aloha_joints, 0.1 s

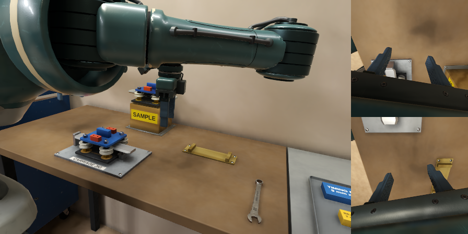R joints 86 59 -87 127 -92 90 -35, 356 -214 151, 0 1 -100, 97 23 0, 70. L joints 99 53 -102 120 -88 83 -39, 387 201 152, 0 0 -100, 97 -26 0, 70. Torso joints 414. Base. Camera -208 -482 365, 87 38 -32, 41 -91 6
[1.726, 0.930, -1.783, 2.099, -1.531, 1.447, -0.674, 0.64, 1.496, 1.037, -1.522, 2.224, -1.611, 1.575, -0.612, 0.64, 0.414, 0.000, 0.000, 0.000]

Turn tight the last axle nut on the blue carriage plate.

[1.726, 0.930, -1.783, 2.098, -1.532, 1.448, -0.675, 0.64, 1.497, 1.046, -1.520, 2.222, -1.610, 1.578, -0.642, 0.64, 0.414, 0.000, 0.000, 0.000]
